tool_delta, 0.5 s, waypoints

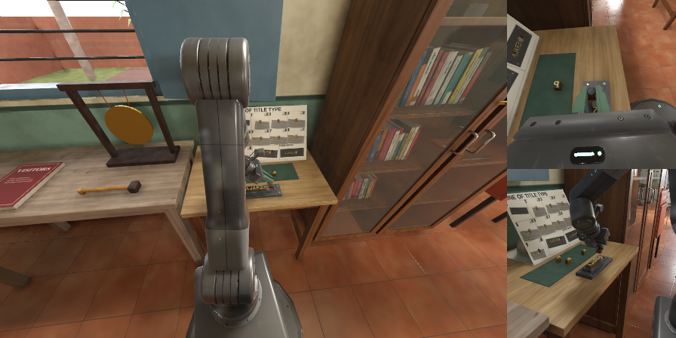R 74 542 538, 72 68 12, 15 0 -99, 15. Camera 619, 0 67 75, 100 0 0

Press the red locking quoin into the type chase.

R499508512496500504493
